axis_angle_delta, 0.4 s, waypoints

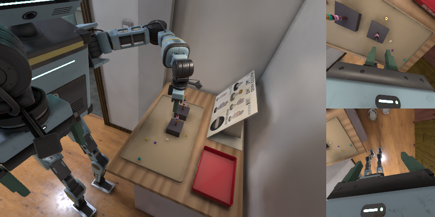R 416 -221 402, 0 0 -100, 0 -100 0, 110. L 474 294 188, 1 -1 -100, 31 -95 1, 26. Base. Camera 655 -287 710, -29 69 -66, 88 46 9

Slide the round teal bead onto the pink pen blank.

right position: 0.0 0.0 0.0
left position: -3.0 -6.8 -1.6; rotation: -0.02 0.02 1.00 18.1
base: 0.0 0.0 0.0
